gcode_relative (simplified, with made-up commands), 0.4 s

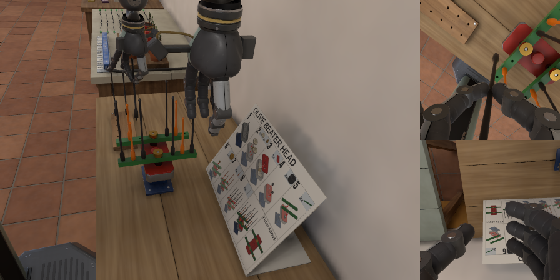R 505 -357 478, -1 1 -100, 0 100 1, 34, tips 0 -26 145, 23 25 147, 0 26 147, -23 25 147. L 425 111 336, -5 8 -100, 54 -84 -9, 1, tips 0 11 145, 23 -82 144, 0 -8 147, -23 -84 143. Base. Camera 356 -762 746, 29 76 -59, 95 -30 8

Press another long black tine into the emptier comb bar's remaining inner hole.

T1 G91 G1 X-0.1 Y-0.6 Z-0.1 A0.0 B0.0 C0.0 S34.1
T2 G91 G1 X-0.9 Y-44.2 Z-15.1 A0.1 B-0.1 C-6.2 S0.0
